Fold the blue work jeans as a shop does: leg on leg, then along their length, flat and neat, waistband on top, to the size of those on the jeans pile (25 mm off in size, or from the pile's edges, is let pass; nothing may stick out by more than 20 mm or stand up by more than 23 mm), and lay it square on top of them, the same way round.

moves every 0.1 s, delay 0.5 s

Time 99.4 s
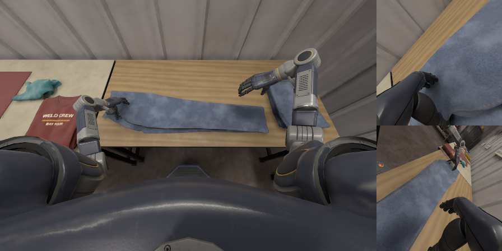C566 R585636354500599515400501497096t515488623i521606624m504606626r487607622l472604602e598603280 L394675351499600497466496406096t515513623i521391623m504388624r487393622l472396602e413620259 E500566

L499502497m500504501
L499501497i501502501m501505501
L499501496m501506501
Lm501507501
L499501497i500501500m500507501
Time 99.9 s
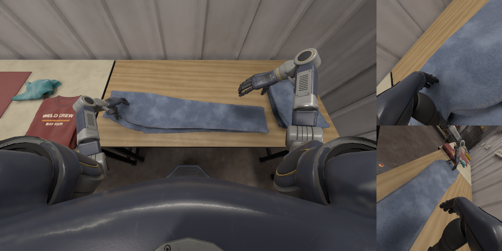C566 R585636354500599515400501497096t515488623i521606624m504606626r487607622l472604602e598603279 L394675351499600497466496406096t515512623i521394624m503387624r487393622l473397603e413620258 E500566

L499501497m500507501
L499502496i500499500
L499502496i500497499m500506501
L499501496i500496499
Li500497499m500506502
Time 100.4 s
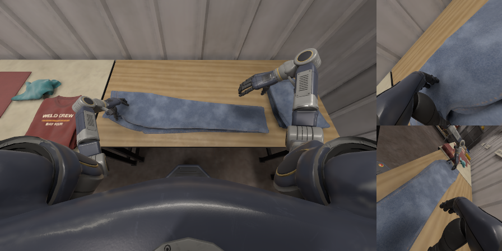C566 R585636354500599515400501497096t515488623i521606624m504606626r487607622l472604602e598603279 L394674350499600496466496406096t515512623i521396625m504391624r488393622l473397603e414620258 E500566

hold
Li500499499
hold
L499502498
Li500497499
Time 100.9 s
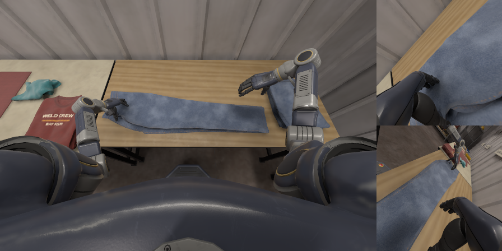C566 R585636354500599515400501497096t515488623i521606624m504606626r487607622l472604602e598603279 L394674349499600496466496406096t515512623i521395624m504393625r488393622l473397603e414621257 E500566

hold
Li500496499
hold
hold
L499495497499500500500t500494502i500510502m500509500r500506500l500505503
